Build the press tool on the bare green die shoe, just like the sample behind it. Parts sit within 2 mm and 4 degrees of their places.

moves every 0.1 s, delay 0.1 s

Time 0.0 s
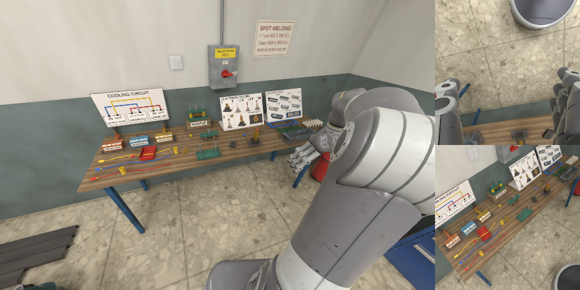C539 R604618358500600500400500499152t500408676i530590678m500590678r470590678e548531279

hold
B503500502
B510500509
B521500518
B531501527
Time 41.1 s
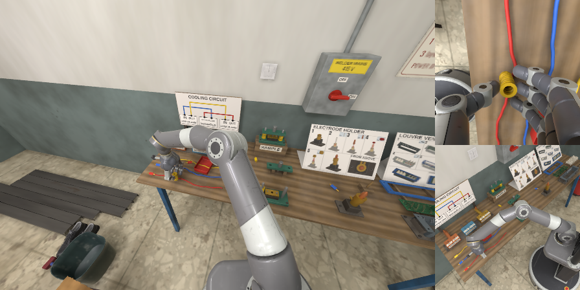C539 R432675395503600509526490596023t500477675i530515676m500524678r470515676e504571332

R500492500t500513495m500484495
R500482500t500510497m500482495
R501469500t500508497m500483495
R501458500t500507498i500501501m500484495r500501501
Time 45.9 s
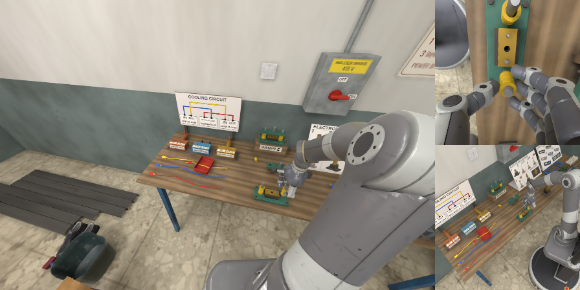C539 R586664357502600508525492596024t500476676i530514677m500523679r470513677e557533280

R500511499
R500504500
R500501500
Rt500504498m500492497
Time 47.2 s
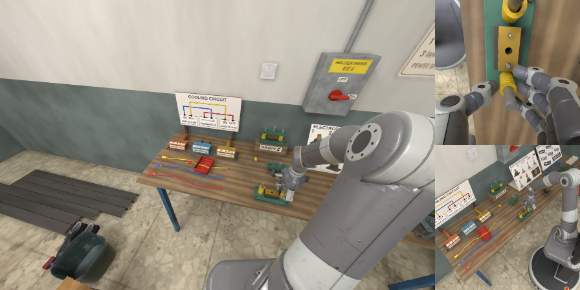C539 R586669357503600508525491596031t500472676i530517677m500526679r470516677e559534282

R500476501t500490500i500517501r500517501
R500460503m500505499
R502450509i500504500
R507455525499500501500r500502500
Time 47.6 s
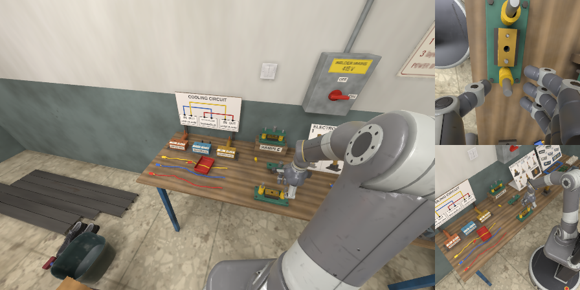C539 R586659358503600509525491596053t500461676i530536678m500537678r470535678e554532278

R511469543498500501500
R514486556497500501500
R514498560e536525545
R514505561499501500500
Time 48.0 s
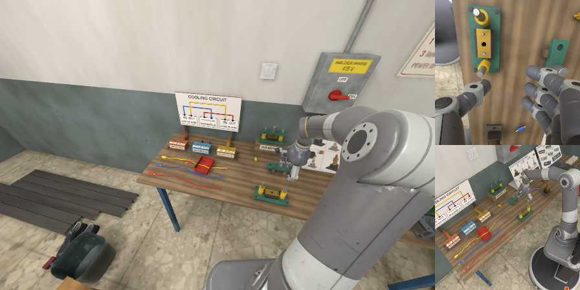C539 R591644374502600506525493597054t500460676i530537678m500538678r470537678e559535285

R515508560499501500500
R512516554499500500500
R510525545500500500500
R507527528
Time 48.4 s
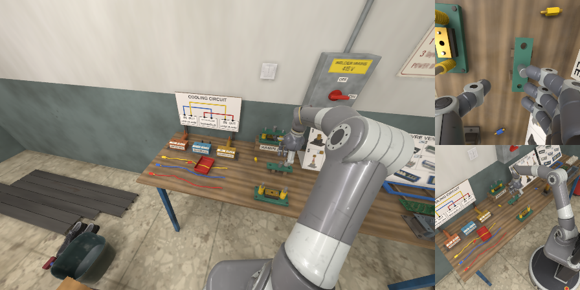C539 R597648399501600503526497597055t500460676i530537678m500538678r470537678e571549306

R504523513
R501513504501500499500
hold
hold
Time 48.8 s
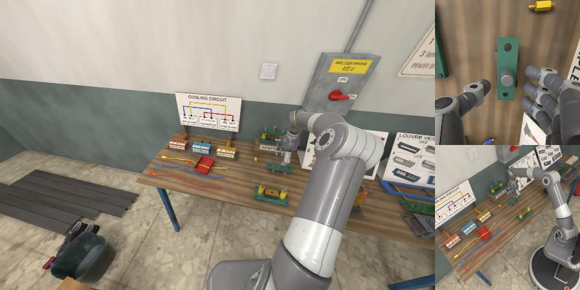C539 R599657407501600503526497596055t500460676i530537678m500538678r470537678e574557314

R500500499
R500502499
R500511501
R499521501
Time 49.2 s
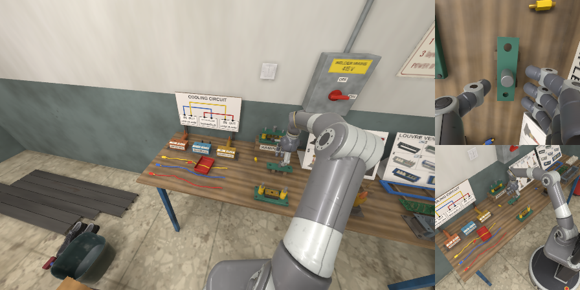C539 R599658407501600503526496596055t500460676i530537678m500538678r470537678e574557314

R499528501
R500529500
R500524500
R500515500
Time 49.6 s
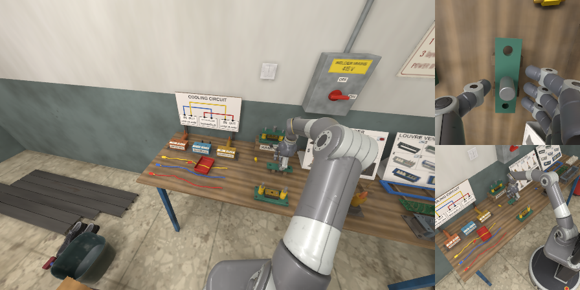C539 R599669407501600503526497596055t500460676i530537678m500538678r470537678e576561317

R500507500
hold
hold
hold
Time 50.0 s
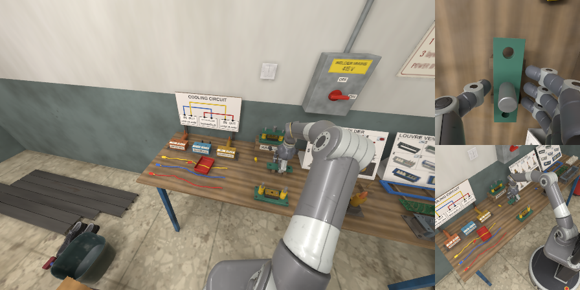C539 R599673407501600503526496596055t500460676i530537678m500538678r470537678e576562318

Rt500506500i500495500m500496501r500495500
hold
Ri500495500m500495500r500495500
Rt500506500i500495500m500494500r500495500
Rt500506500i500495500m500494500r500495500
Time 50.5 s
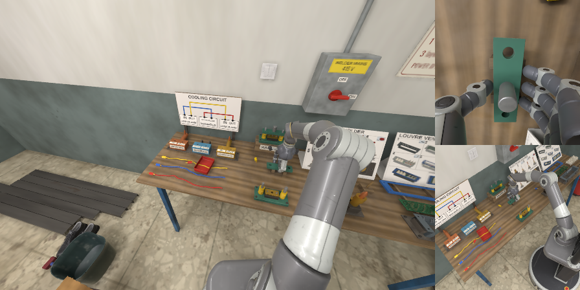C539 R599673407501600503526496596045t500465676i530533678m500534678r470532678e576562318

Rt500501500i500495500m500494500r500495500
Rt500502500i500499500m500499500r500499500
Rt500511497i500496499m500496499r500495499
Rt500520493i500492497m500492497r500491497
Rt500526490i500488496m500488496r500487496
R500497500t500525491m500488496
R500491500i500487497m500487497
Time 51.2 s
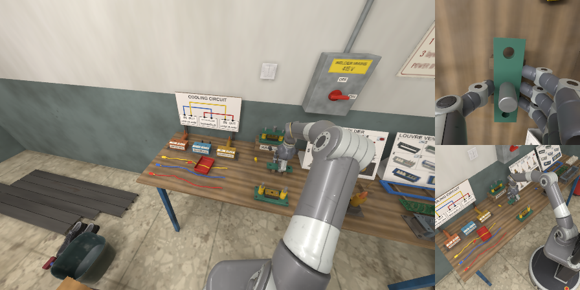C539 R599673407501600504526496596038t500468676i530530678m500530678r470530678e576562318

R500482500e501496494
R499471500e499492492
R500457499
R500444500
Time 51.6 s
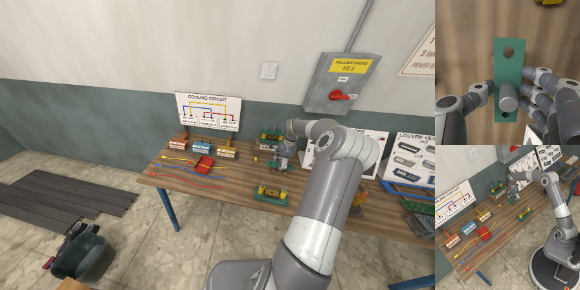C539 R599667407501600503526496596038t500468676i530529678m500530678r470530678e576560316

R498441496500506500500
R495446491500516501500
R492460487500524501500
R491477484500530500500
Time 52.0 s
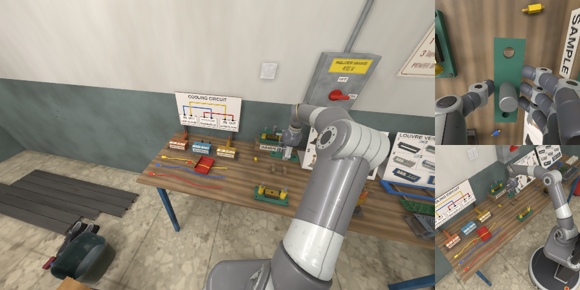C539 R598645405501600504537496593038t500468676i530529678m500530678r470530678e571552310

R490491483499533500500
R491496483499533500500
R491497483500532500500
R490497482500532500500
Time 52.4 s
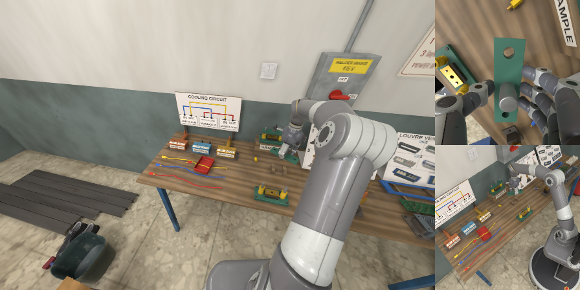C539 R594640398503600502576496565038t500468676i530529678m500530678r470530678e564546305

R490496483499532500500e490490489
R490496483499533500500
R491497483500533500500
R491497482500532500500
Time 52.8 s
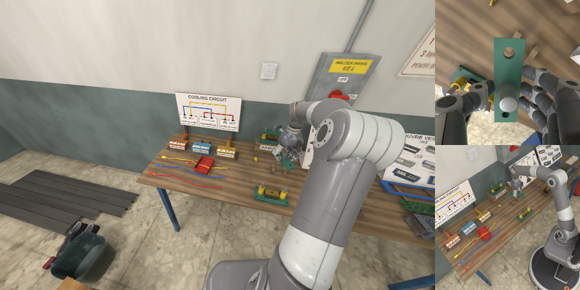C539 R589640391504600500598496521038t500468676i530529678m500530678r470530678e558541300

R490496483500532500500
R491497483500533500500
R490497483500532500500
R491496483500532500500
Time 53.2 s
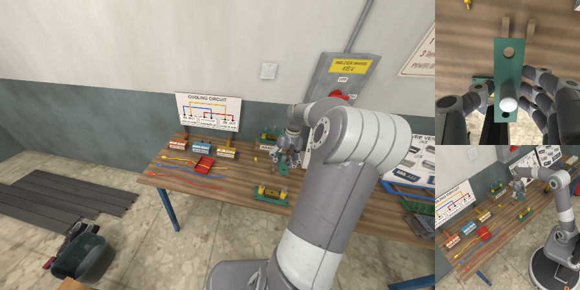C539 R585640383504600499596496471038t500468676i530529678m500530678r470530678e553538296

R491496482499533500500
R491497482499533500500
R490497483500532500500
R490497483500532500500
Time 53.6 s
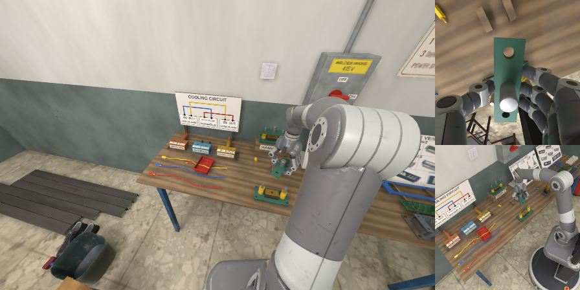C539 R581640376503600497569496428038t500468676i530529678m500530678r470530678e548535291

R491496483500532500500
R491497483500532500500
R491497483500533500500
R490498482499533500500
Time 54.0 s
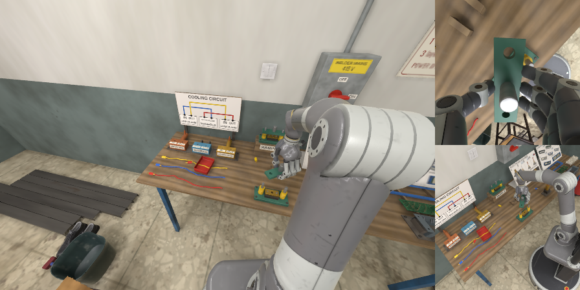C539 R577640369501600497527497404038t500468676i530529678m500530678r470530678e544532285

R492506484499530500500
R493520487500525501500
R496528491500517500500
R497525495499508500500
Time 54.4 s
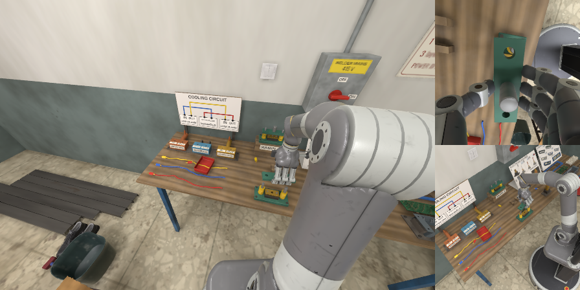C539 R573645362499600497481497402038t500468676i530529678m500530678r470530678e542531282

R498515499
R500505500
hold
hold
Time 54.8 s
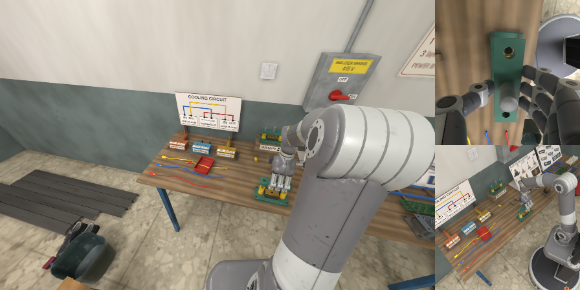C539 R572654361499600496474495403038t500468676i530529678m500530678r470530678e543532285

hold
hold
R500500500
R499504500e504502503
R499505500e505502503
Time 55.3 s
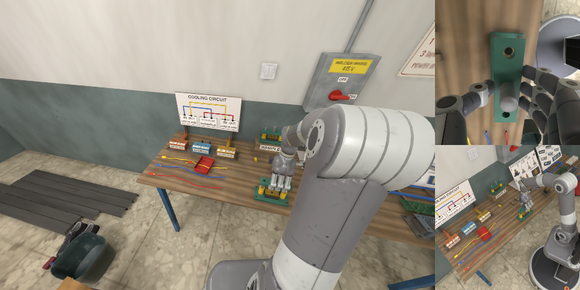C539 R572654361499600496474496403038t500468676i530529678m500530678r470530678e543532286

R500505500500500499500
R500507499
R500510500500500500500
R500510500
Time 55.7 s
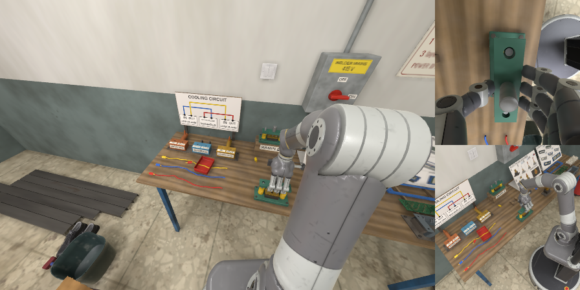C539 R572658361500600495474495403038t500468676i530529678m500530678r470530678e545533287

R500509500
R500508499t500523492i500486495m500487495r500487496
R500506500
R500501500
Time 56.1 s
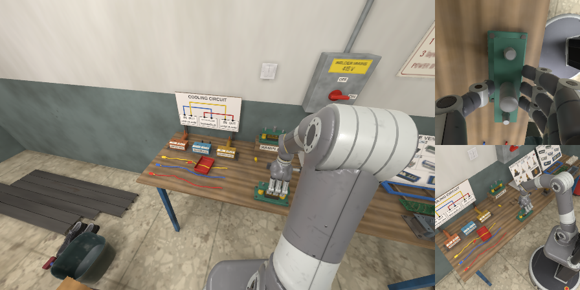C539 R572664361500600495474495403038t500468676i530529678m500530678r470530678e546534290

hold
hold
R500501500t500512497i500493498m500493498r500493498
Rt500499500i500500501m500500501r500499500
Rt500498500i500501500m500501500r500501500
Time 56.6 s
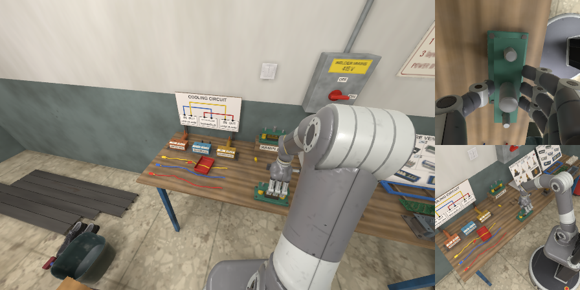C539 R572665361499600496474496403038t500468676i530530678m500530678r470530678e546534291

Rt500497500i500503500m500503500r500503500
Rt500497500i500503500m500504500r500504500
Rt500492500i500508500m500508500r500508500
Rt500493500
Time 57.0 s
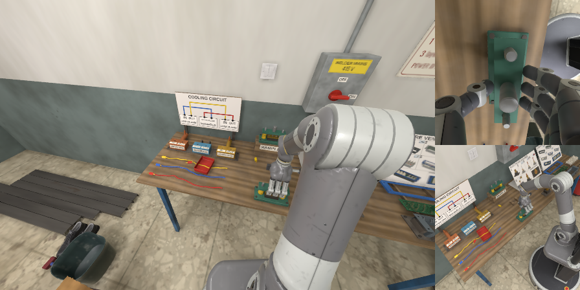C539 R572665361499600496474496403046t500464676i530533678m500533678r470533678e546534291

Rt500495500
hold
hold
R500494499
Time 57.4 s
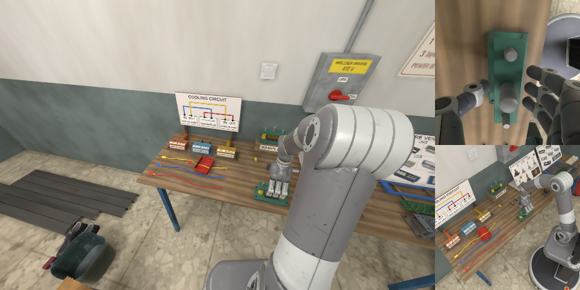C539 R572665361500600495474496403057t500459676i530539678m500539678r470539678e546534291

R500484499
R500472500
R500463500
R499458498
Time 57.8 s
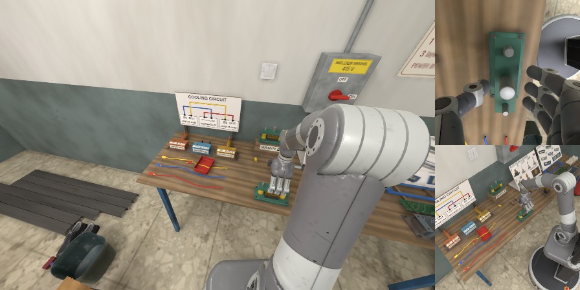C539 R572656361500600496474496403057t500459676i530539678m500539678r470539678e544533287

R498457494
R496462485
R493471473
R493482469
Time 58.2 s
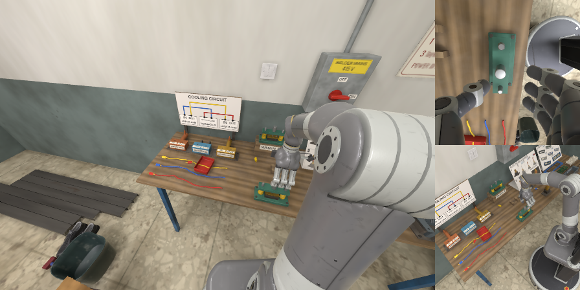C539 R571638356500600496474496403057t500459676i530539678m500539678r470539678e540529276

R494491474
R496497484
hold
R500500498
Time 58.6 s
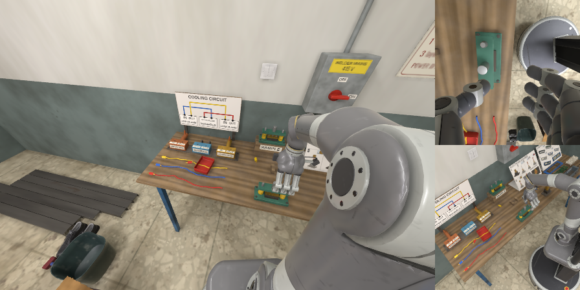C539 R568635347500600496474496403057t500459676i530539678m500539678r470539678e536528264

hold
hold
hold
hold
